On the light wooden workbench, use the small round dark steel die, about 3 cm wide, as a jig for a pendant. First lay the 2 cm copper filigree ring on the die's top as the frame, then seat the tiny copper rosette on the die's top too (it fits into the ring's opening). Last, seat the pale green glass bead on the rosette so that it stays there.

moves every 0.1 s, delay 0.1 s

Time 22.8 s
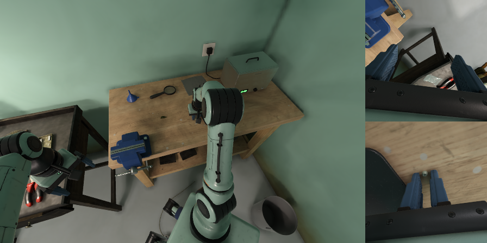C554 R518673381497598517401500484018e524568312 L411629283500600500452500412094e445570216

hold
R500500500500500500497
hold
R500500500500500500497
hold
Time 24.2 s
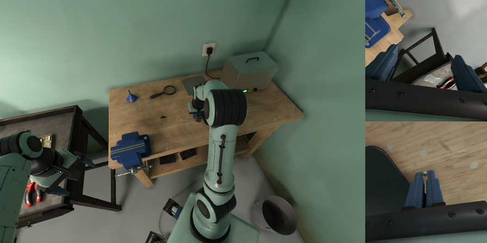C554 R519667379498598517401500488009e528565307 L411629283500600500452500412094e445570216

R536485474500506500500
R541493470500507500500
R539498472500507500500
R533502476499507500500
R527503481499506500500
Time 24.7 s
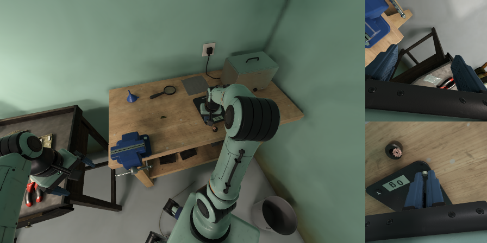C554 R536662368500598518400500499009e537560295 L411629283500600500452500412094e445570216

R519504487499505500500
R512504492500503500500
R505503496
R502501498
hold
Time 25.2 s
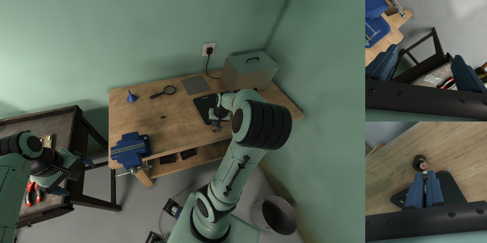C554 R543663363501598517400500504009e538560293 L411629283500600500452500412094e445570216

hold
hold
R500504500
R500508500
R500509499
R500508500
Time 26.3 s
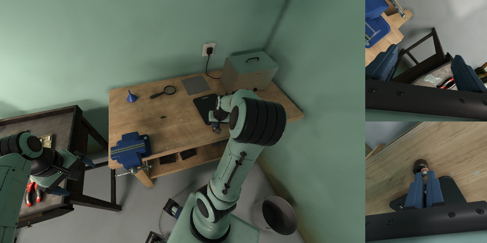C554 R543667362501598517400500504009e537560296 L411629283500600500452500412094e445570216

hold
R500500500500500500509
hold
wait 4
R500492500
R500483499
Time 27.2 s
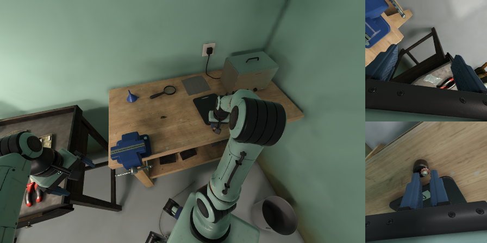C554 R543667362501599517400500504018e537560295 L411629283500600500452500412094e445570216

R500471494
R499464488
R499464482e517494462
R499470478
R499481480
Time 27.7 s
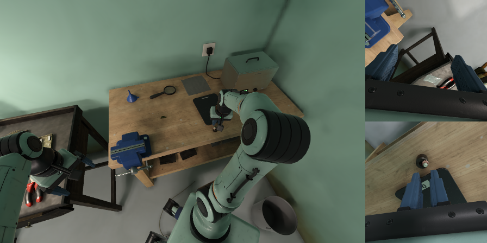C554 R543653358501598518400500505018e544558280 L411629283500600500452500412094e445570216

R500488485
hold
R500498497
hold
hold
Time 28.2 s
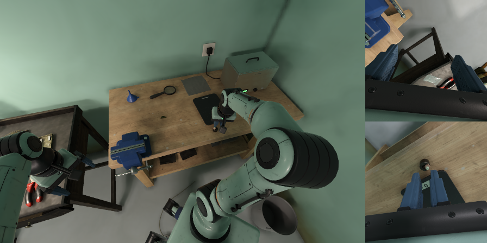C554 R543648352501598517400500504018e545557275 L411629283500600500452500412094e445570216

hold
hold
hold
hold
hold
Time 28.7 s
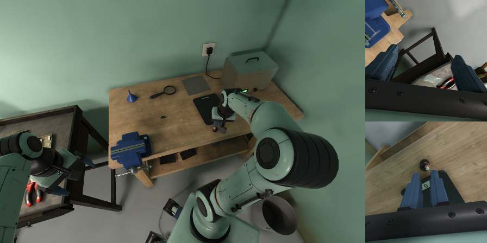C554 R543648352501598517400500504018e545557275 L411629283500600500452500412094e445570216

hold
hold
hold
hold
hold
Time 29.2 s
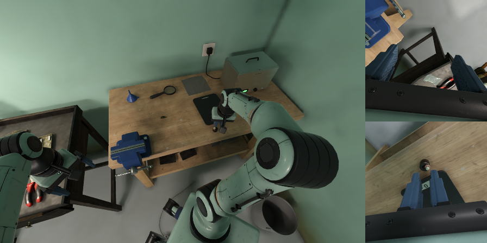C554 R543648352501598517400500504018e545557275 L411629283500600500452500412094e445570216

done
